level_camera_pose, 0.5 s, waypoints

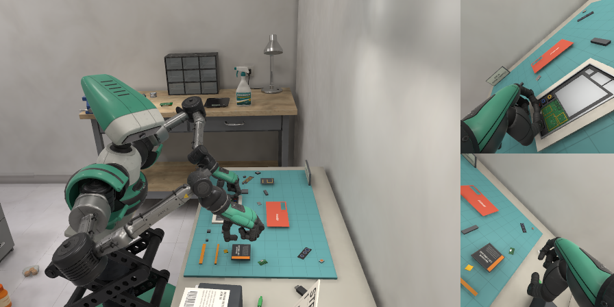R 10 614 807, 0 100 0, 99 0 12, 16, tips 17 25 106, 17 69 107, 6 43 74, -10 40 66, -22 39 60. L -27 740 1244, 9 100 -1, -99 9 7, 0, tips 17 -40 105, 21 -50 107, 7 -45 63, -10 -43 56, -22 -42 51. Base. Camera 752, -2 40 92, 100 4 0
R502654452500600500599500512016t500500500i500500500m500500500r500500500l500500500 L493685561509600499401509507000t500500500i500500500m500500500r500500500l500500500 B500500500

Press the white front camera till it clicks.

R503654452500600500599500512016m500500501 L493683561508600500401508507000t501495498i499505497
